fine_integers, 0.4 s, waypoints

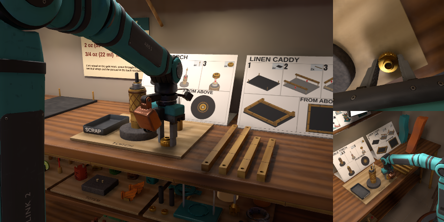R 644 -134 30, 0 0 -100, -55 -84 0, 41. Camera -226 -294 364, 95 17 -26, 18 -98 -2
64420,-13369,3004,-30111,8959,-21,4070

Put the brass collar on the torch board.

64375,-13351,2442,-30110,8957,-16,5770
